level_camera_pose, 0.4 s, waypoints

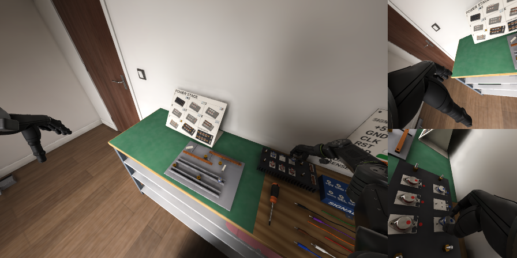R 550 583 432, -5 100 1, -47 -3 88, 7, tips 13 26 105, 13 53 105, 5 37 55, -9 35 50, -18 34 45. L -377 259 241, 0 100 0, 13 0 -99, 81, tips 13 10 103, 18 -89 104, 3 -90 105, -11 -90 102, -24 -88 86. Base. Camera 663, 0 65 76, 100 0 0
R638646358495600501453497588007t500500500i500500500m500500500r500500500l500500500 L406565310500600500513500401081t500500500i500500500m500500500r500500500l500500500 B500500500

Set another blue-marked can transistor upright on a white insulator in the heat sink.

R638647358494600502455496589000t500505499i501494499
